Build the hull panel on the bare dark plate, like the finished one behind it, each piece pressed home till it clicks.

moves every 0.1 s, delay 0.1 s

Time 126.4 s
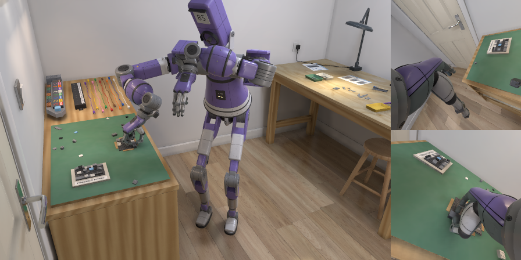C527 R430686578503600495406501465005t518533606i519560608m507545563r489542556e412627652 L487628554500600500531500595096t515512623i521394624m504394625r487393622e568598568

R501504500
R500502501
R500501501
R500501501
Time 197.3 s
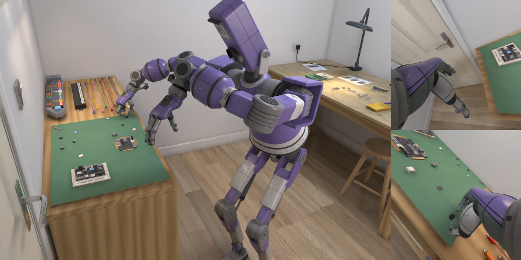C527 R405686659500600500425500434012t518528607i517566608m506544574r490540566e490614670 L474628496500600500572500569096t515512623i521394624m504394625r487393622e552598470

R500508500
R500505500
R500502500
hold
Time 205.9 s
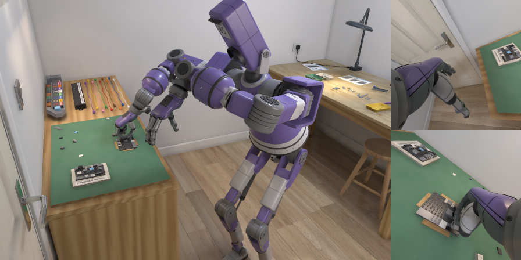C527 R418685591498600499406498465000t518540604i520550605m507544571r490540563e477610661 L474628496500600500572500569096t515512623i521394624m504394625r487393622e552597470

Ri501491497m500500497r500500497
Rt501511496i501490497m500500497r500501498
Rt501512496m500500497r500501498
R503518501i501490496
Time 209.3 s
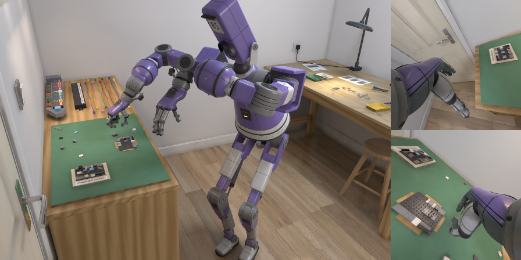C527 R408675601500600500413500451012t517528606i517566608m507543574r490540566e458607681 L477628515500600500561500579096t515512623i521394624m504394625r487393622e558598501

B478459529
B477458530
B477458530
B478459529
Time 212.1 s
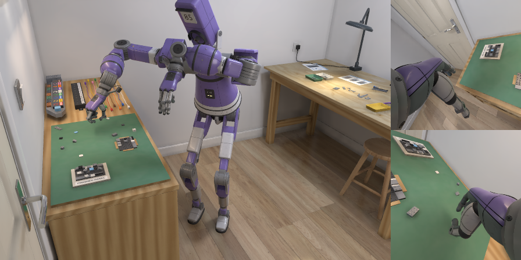C527 R379675616500600500434500425012t517528606i517566608m507543574r490540566e399607708 L473628558500600500531500595096t515512623i521394624m504394625r487393622e554598573

R486501503500499500500
R474502507500498500500
R464503509500498500500
R453504511500497500500
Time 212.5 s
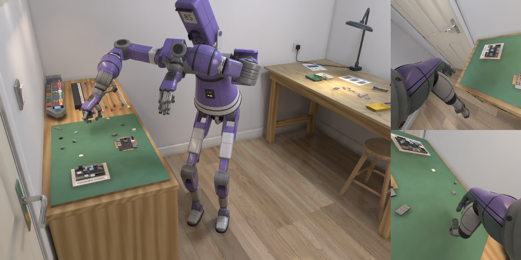C527 R372675618500600500436500423012t517528606i517566608m507543574r490540566e399606708 L473628558500600500531500595096t515512623i521394624m504394625r487393622e554598573

R447505512500496500500
R443505513500496501500
R444506513500497501500
R445506513500497501500
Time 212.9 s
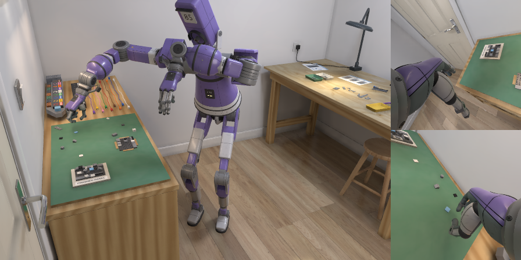C527 R350677622500600500440500420012t517528606i517566608m507543574r490540566e398608706 L473628558500600500531500595096t515512623i521394624m504394625r487393622e554598573

R444505514500496501500
R447506513500496501500
R453507511500497501500
R464508508500498501500
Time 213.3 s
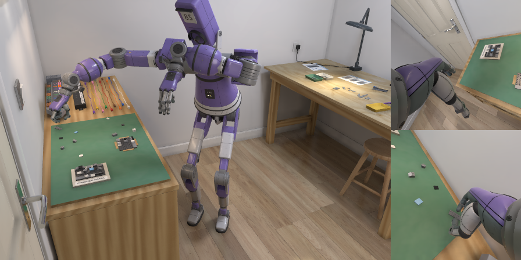C527 R328680627501600500444500417012t517528606i517566608m507543574r490540566e395615697 L473628558500600500531500595096t515512623i521394624m504394625r487393622e554598573

R474508506
R486507504500499501500
R494506502
hold
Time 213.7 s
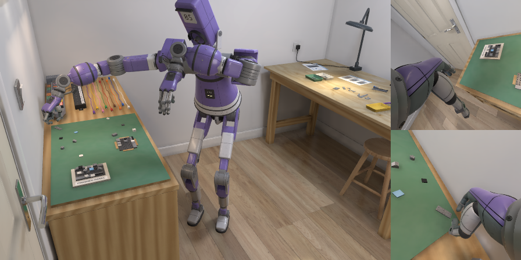C527 R319683629500600499446500416012t517528606i517566608m507543574r490540566e394622685 L473628558500600500531500595096t515512623i521394624m504394625r487393622e554598573

hold
hold
hold
hold
R505502495
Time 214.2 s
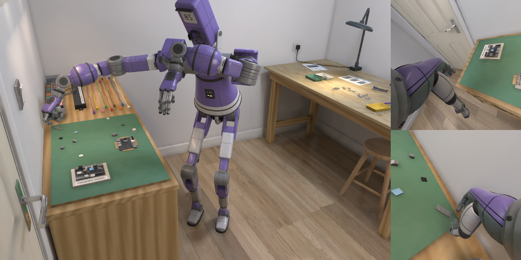C527 R318683629500600500445499416012t517528606i517566608m507543574r490540566e394623685 L473628558500600500531500595096t515512623i521394624m504394625r487393622e554598573

R510505489501500500500
R513507486
R511507487
R507508493
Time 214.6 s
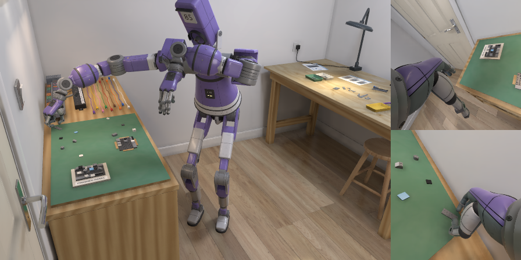C527 R322685625500600501445500416012t517528606i517566608m507543574r490540566e394622686 L473628558500600500531500595096t515512623i521394624m504394625r487393622e554598573

R503508498
R501507500
R500505500
hold
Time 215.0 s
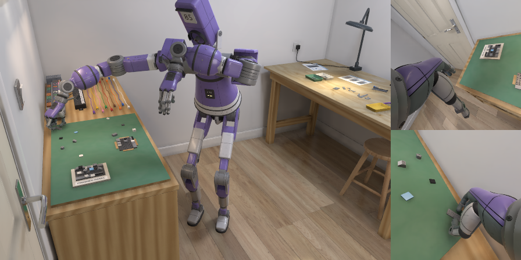C527 R324688624500600500445500416012t517528606i517566608m507543574r490540566e394623686 L473628558500600500531500595096t515512623i521394624m504394625r487393622e554598573

hold
hold
Rt500505500i500496500
hold
Ri500496500
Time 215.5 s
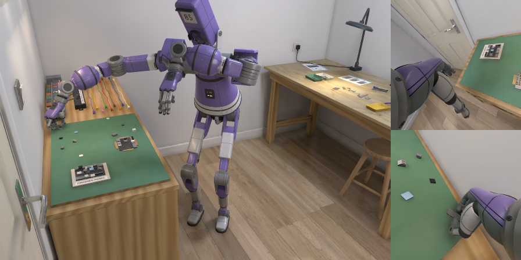C527 R324689624500600500445500416008t517530606i518564607m507543574r490540566e394623686 L473628558500600500531500595096t515512623i521394624m504394625r487393622e554598573

Ri500496500
Rt500501500i500496501
Rt500502500i500496500
R500501500t500499499i500499499
Rt501502498i501498498m500500499r500500498
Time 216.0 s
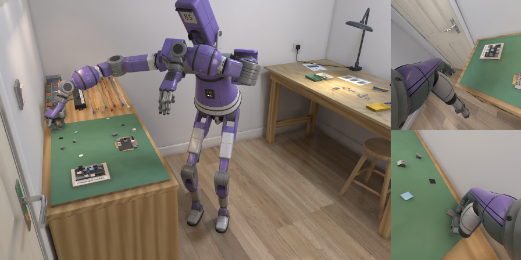C527 R324688624500600500445500416004t517533607i518560608m507543574r490540566e394623686 L473628558500600500531500595096t515512623i521394624m504394625r487393622e554598573

Rt501504497i501496497m500500497r500500497
Ri501497498r500500497
Ri500495498m500500497r500500497
Rm500500497r500500497
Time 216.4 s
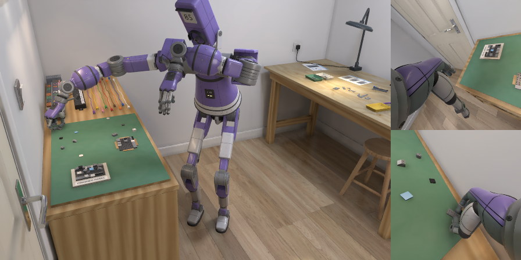C527 R324689624500600500445500416004t518533606i519560607m507543571r490540563e394623686 L473628558500600500531500595096t515512623i521394624m504394625r487393622e554598573

R500498500m500500497r500500497
R500495500t500504498m500500497r500500497
R499489500
R500482500i501495498m500500497r500501497
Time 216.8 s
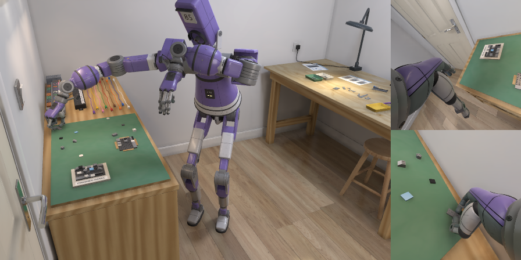C527 R324688624500600500445500416004t518533606i518560607m507543568r490540559e394623686 L473628558500600500531500595096t515512623i521394624m504394625r487393622e554598573

R500482500
R500490500
Rm500501498r500501499
hold
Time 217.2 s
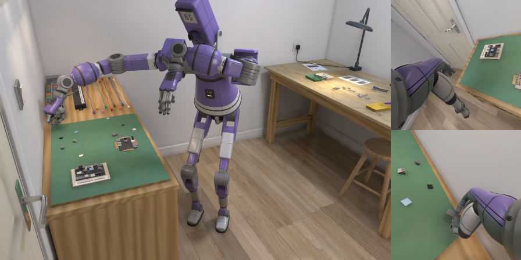C527 R324682624500600500445500416004t518533606i518560608m507543565r490541557e394621688 L473628558500600500531500595096t515512623i521394624m504394625r487393622e554598573

hold
R506500497500502500500
R514500493500503499500
R526500488500505499500
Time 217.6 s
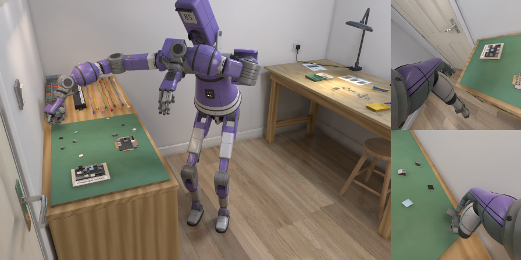C527 R325682623500600500444500417004t518533606i518560608m507544563r490542556e394620688 L473628558500600500531500595096t515512623i521394624m504394625r487393622e554598573

R536500483500506500500
R547500478500508500500
R554500474499509499500
R557500472499510498500
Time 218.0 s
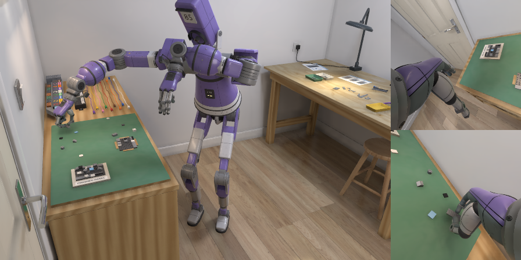C527 R341682616500600501437501423004t518533606i518560608m507544563r490542556e395616695 L473628558500600500531500595096t515512623i521394624m504394625r487393622e554598573

R558500471499510498500
R556500473499510499500
R556500473499510499500
R557500472500510499500
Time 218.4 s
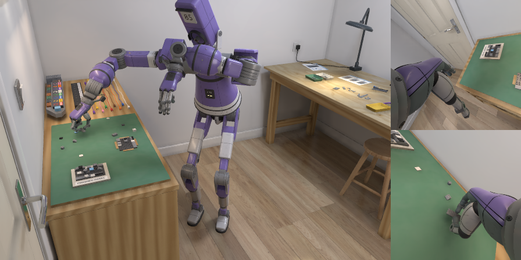C527 R365682605501600499426500432004t518533606i518560608m507544563r490542556e395616695 L473628558500600500531500595096t515512623i521394624m504394625r487393622e554598573

R556500472500510499500e496515473
R558500472499510499500e497515466
R556499473499510499500e499516460
R557501473500510499500e501520455
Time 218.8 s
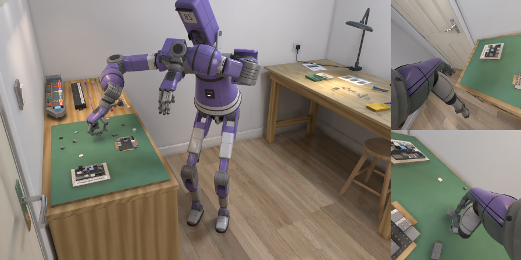C527 R388682594502600498418500443004t518533606i518560608m507544563r490542556e394622685 L473628558500600500531500595096t515512623i521394624m504394625r487393622e554597573

R556501473500510499500
R552501475500510499500
R549502477500509499500
R539504481500507499500
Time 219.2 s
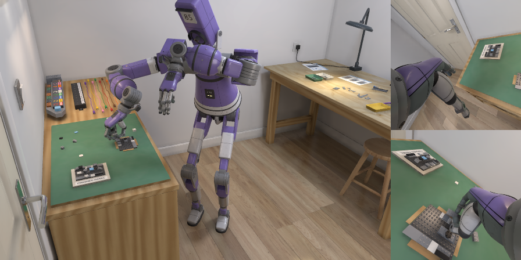C527 R411682584503600497410501456004t518533606i518560608m507544563r490542556e396630666 L473628558500600500531500595096t515512623i521394624m504394625r487393622e554598573

R530505486500505500500
R517506492e507505482
R508505496500501500500
R502503499
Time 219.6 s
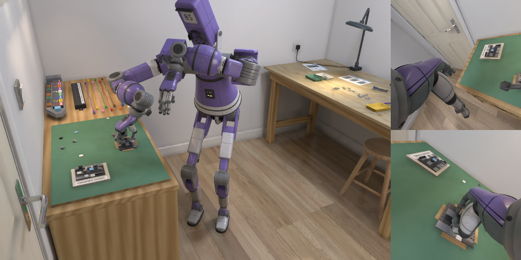C527 R422684579502600497408501461004t518533606i518560608m507544563r490542556e401636653 L473628558500600500531500595096t515512623i521394624m504394625r487393622e554597573

hold
hold
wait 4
R500503501
R499505501500501500500
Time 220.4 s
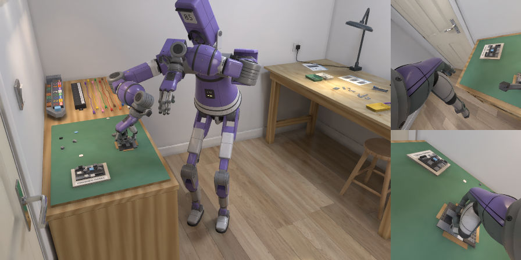C527 R422685579503600497408502461004t518533606i518560608m507544563r490542556e401636652 L473628558500600500531500595096t515512623i521394624m504394625r487393622e554598573

R499506501t499504498i501494497m500501499r500501500
R500505501
R500504501
R500503502
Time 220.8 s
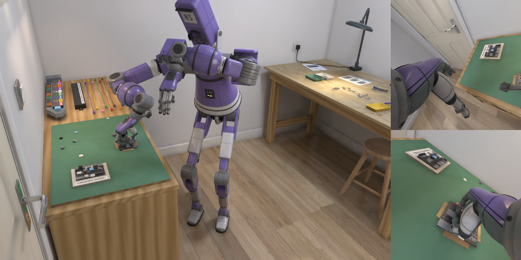C527 R422687579503600497407502462005t517533606i518560608m507545562r490543556e401637653 L473628558500600500531500595096t515512623i521394624m504394625r487393622e554598573

R499501501
hold
R499501500
R498501500
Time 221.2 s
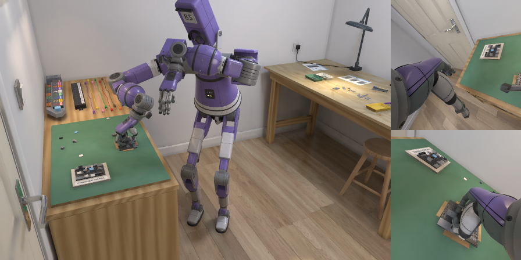C527 R422687579503600497407502462005t517533606i518559608m507545562r490543556e401637653 L473628558500600500531500595096t515512623i521394624m504394625r487393622e554598573

hold
R498501500
R498501500
hold
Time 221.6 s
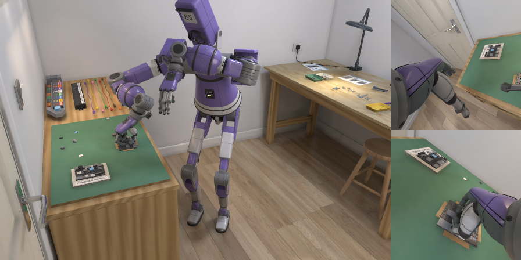C527 R421687579503600497407502462005t518533606i518559608m507545562r490543556e401637653 L473628558500600500531500595096t515512623i521394624m504394625r487393622e554598573

hold
hold
hold
R500502500t500508496i502491495m500499502r500500501
Ri502492496m500499501
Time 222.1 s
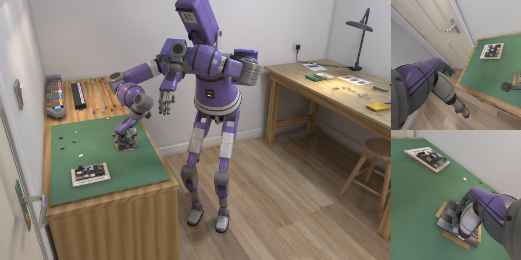C527 R421687579503600497407502462005t518533607i518559607m507545562r490543556e401637653 L473628558500600500531500595096t515512623i521394624m504394625r487393622e554598573

Rt500503499i500497499m500501500r500499500
R501500500t500499500i500501500m500501499r500500499
R501497500502500501500t500498500i499502500
R501495499503500503500
R501495499503500503500t500499500i500502500m500499503r500499502
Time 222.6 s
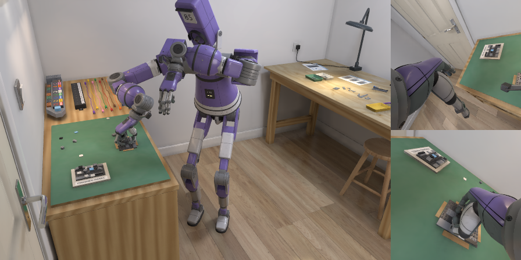C527 R421687580502600498407501462006t518532606i519560607m507546563r490543556e401637653 L473628558500600500531500595096t515512623i521394624m504394625r487393622e554598573

Ri500501500m500499506r500498506
R500499500i500501500r500497507
Rt500503500i500498501m499499509r500498508
Rt499505500i500496501
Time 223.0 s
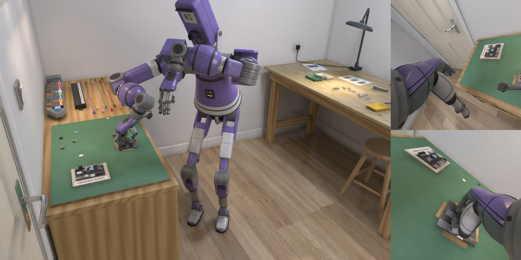C527 R421686579500600500407500462008t518531606i518562607m507544568r490541561e402637651 L473628558500600500531500595096t515512623i521394624m504394625r487393622e554598573

Ri500495500
Rt500503500i501494500
Rt500502500i501494500
Ri500495500
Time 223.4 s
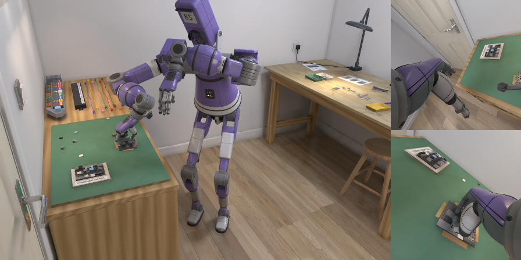C527 R421686579500600500407500462000t517536607i518557608m506543574r490540566e402637651 L473628558500600500531500595096t515512623i521394624m504394625r487393622e554598573

Rt500502500i500496499
Rt500503500
Rt500504500
R502501500t500505500
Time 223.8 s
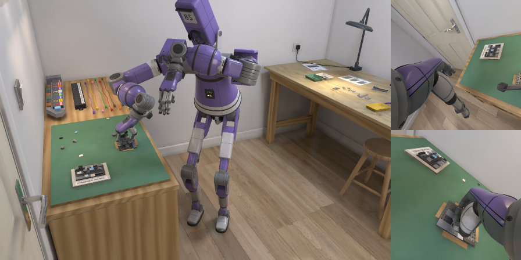C527 R421686579500600500407500462000t517538607i519552608m506543574r490540566e402637651 L473628558500600500531500595096t515512623i521394624m504394625r487393622e554598573

R505504500t500501499i500498499
R504509500t501502498i501496498m500500497r500501498
R503515500r500500497
R502521501t501507496i501492496m500500497r500500497
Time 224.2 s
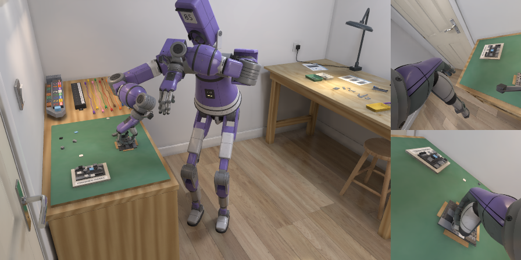C527 R422686579499600500407499463000t517540606i519552607m506543574r490540566e402637650 L473628558500600500531500595096t515512623i521394624m504394625r487393622e554597573

R503525501t502512494i502488494m500500497r500500497
R502524501t502514494i501487494m500500497r500500497
Rm500500497r500500497
Rm500500497r500500497
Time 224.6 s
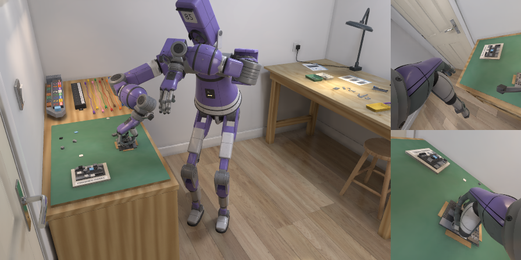C527 R423688579499600497407498463000t517540603i521550604m506543569r490540562e402638651 L473628559500600500531500595096t515512623i521394624m504394625r487393622e554598573

Rt503515494m500500497r500501497
R501521504
R501509504t502511496i501492497m500500501r500500501
R501498504t501498503i499501503m500500509r500499508
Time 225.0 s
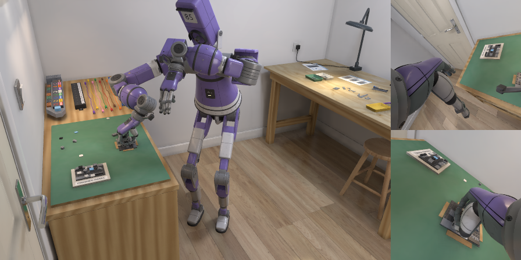C527 R423688578499600497407497463000t517540603i520550605m506543566r490541558e402638650 L474628559500600500531500595096t515512623i521394624m504394625r487393622e554598573

R500497507t501501503e497494503
R499499509t501503502
R499506507t501501499i500499500m500501501
R500514503t501502498i501497499m500500498r500501498
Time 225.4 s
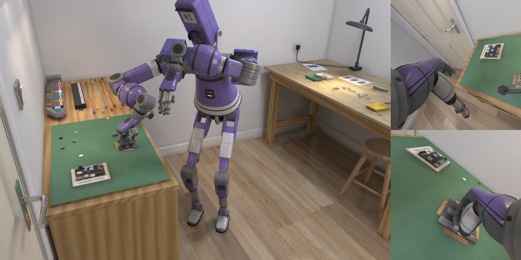C527 R423687581500600500407500462000t517540607i519552608m506543574r490540566e402637651 L473628558500600500531500595096t515512623i521394624m504394625r487393622e554597573

R500519501m500500497r500500497
R502522501t501505498i501496500m500500497r500500497
R502523501502499499500t501511496i501491498m500500497r500500497
Rt502516493i502487495m500500497r500500497
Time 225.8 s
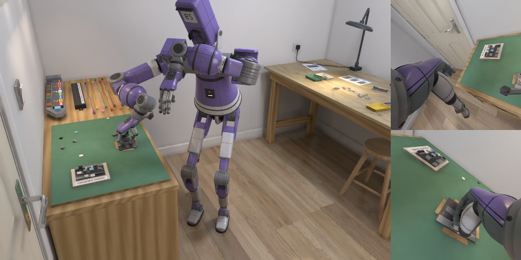C527 R422688581499600498407498463000t518539604i520551604m506543571r490540563e401638653 L473628559500600500531500595096t515512623i521394624m504394625r487393622e554597573

Rm500500497r500500497
Rm500500497r500500497
R502519502
R502508501t501511496i501492498m500500501r500500501
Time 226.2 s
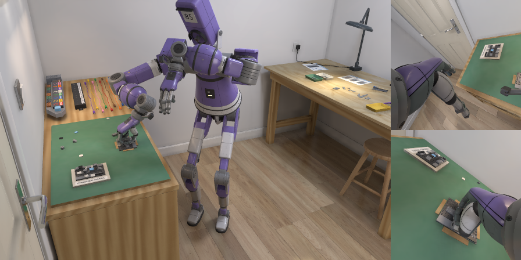C527 R422688581499600497407498463000t518539604i520551603m506543568r490540559e401638653 L473628559500600500531500595096t515512623i521394624m504394625r487393622e554597573

R502497501t500499503i499502505m500500508r500500508
R502496499t500497502i499503503m500500507
R502499497t500504498i500497499m500500503r500500503
R501506497t502512493i502490494m500500497r500500497
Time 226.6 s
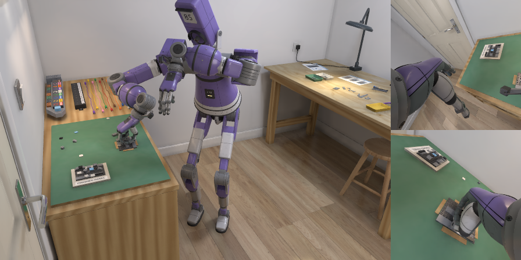C527 R422687581500600500407500462000t518539606i519552607m506543573r490540565e401637652 L473628558500600500531500595096t515512623i521394624m504394625r487393622e554597573

R500513498t502515491i503486491r500500497
R500518500i503488493m500500497r500500497
R500522500t502514493m500500497r500500497e501505500
R500523500t502514494m500500497
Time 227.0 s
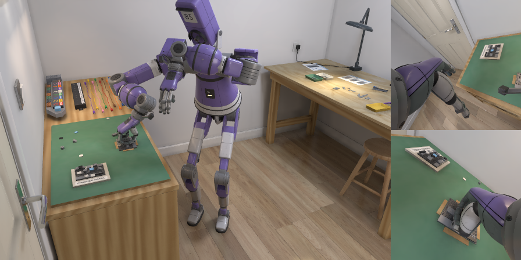C527 R423688580499600498407499462000t518540604i520551605m506543570r490540562e402638652 L473628559500600500531500595096t515512623i521394624m504394625r487393622e554597573

Rt501512496i502490497m500500497r500500497
Rt501508499i501494500m500500497r500501497
Rt500503501i500499502m500500497
R501520500t499501501i499501503r500500498
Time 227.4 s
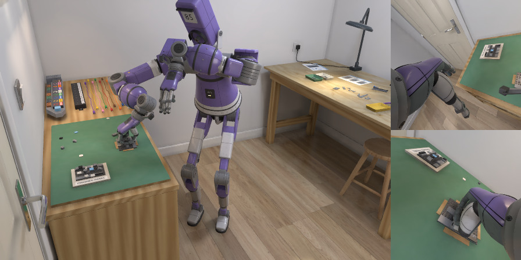C527 R422688580499600497407498462000t518539603i520550604m507543566r490541558e402638652 L474628559500600500531500595096t515512623i521394624m504394625r487393622e554598573

R501508499t499499502i498503504m500500501r500499501
R501495500t499496504i498508505m500500506r500499505
R500490500t499489504i497515505m500500508r500499508
R498488499i498515502r500500507
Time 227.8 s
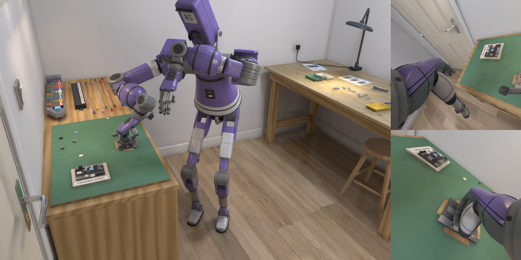C527 R423687580500600499407500462000t518538605i519553605m507543567r490540559e401637651 L473628558500600500531500595096t515512623i521394624m504394625r487393622e554598573

R492487497t500493501m500501504
R484488494t500497500i500503500
R472490489
R462492484t500500499i500499500
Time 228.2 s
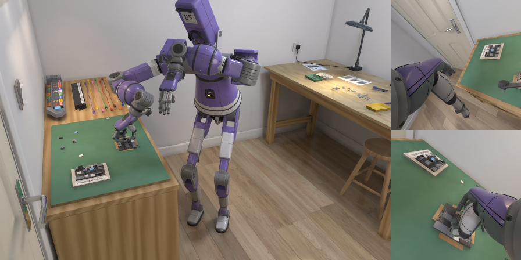C527 R419682579500600500407500462013t517528607i517567608m507544574r490540566e401635652 L473628558500600500531500595096t515512623i521394624m504394625r487393622e554598573

R454496482e496490504
R449499480500499500500e497490502
R447500479
R448500479
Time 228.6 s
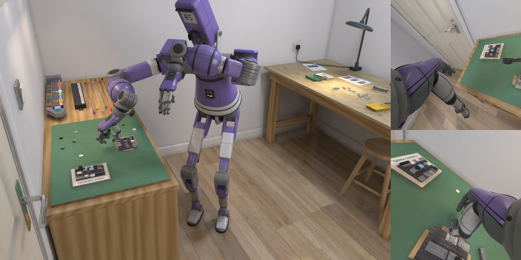C527 R401680572500600501408501462013t517528606i517566608m507544574r490540566e399631653 L473628558500600500531500595096t515512623i521394624m504394625r487393622e554598573

R450502480
R456503482
R466505486
R476506490499499501500
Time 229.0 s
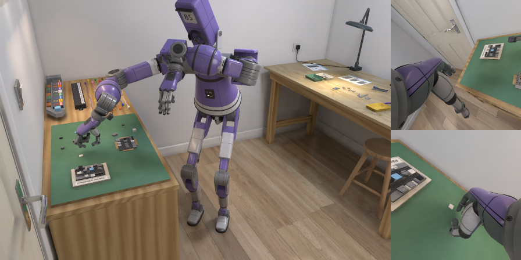C527 R381681563501600501408501461013t517528606i517566608m507544574r490540566e401631649 L473628558500600500531500595096t515512623i521394624m504394625r487393622e554598573

R487507494
R495506498
hold
hold
